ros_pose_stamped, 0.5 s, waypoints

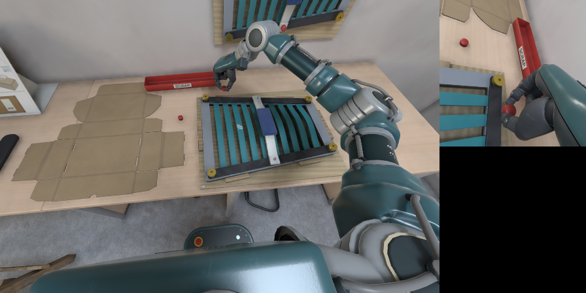R 628 -76 94, -1 0 -100, 50 87 0, 4, tips 16 33 124, 18 59 125, 6 45 62, -10 43 56, -22 42 51. Base. Head -6 60. Camera 120 -10 534, 49 -5 -87, -10 -100 0
pose: {position: {x: 0.6282, y: -0.0757, z: 0.0942}, orientation: {x: -0.258, y: -0.966, z: 0.001, w: 0.004}}
gripper: {position: 0.0042}
thumb: {thumb_x: 0.0155, thumb_y: 0.0328, thumb_z: 0.1238}
index: {index_x: 0.0176, index_y: 0.0593, index_z: 0.1254}
middle: {middle_x: 0.0064, middle_y: 0.0446, middle_z: 0.0625}
ring: {ring_x: -0.0100, ring_y: 0.0430, ring_z: 0.0559}
little: {little_x: -0.0218, little_y: 0.0419, little_z: 0.0512}
base: {forward: 0.0000, left: 0.0000, turn_left: 0.000}
head: {pan: -0.100, tilt: 1.051}

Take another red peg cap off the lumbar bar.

pose: {position: {x: 0.6383, y: 0.0519, z: 0.0822}, orientation: {x: -0.258, y: -0.966, z: 0.000, w: 0.003}}
gripper: {position: 0.0000}
thumb: {thumb_x: 0.0211, thumb_y: 0.0589, thumb_z: 0.1127}
index: {index_x: 0.0208, index_y: 0.0326, index_z: 0.1125}
middle: {middle_x: 0.0063, middle_y: 0.0446, middle_z: 0.0624}
ring: {ring_x: -0.0102, ring_y: 0.0433, ring_z: 0.0557}
little: {little_x: -0.0214, little_y: 0.0419, little_z: 0.0512}
base: {forward: 0.0001, left: 0.0000, turn_left: 0.000}
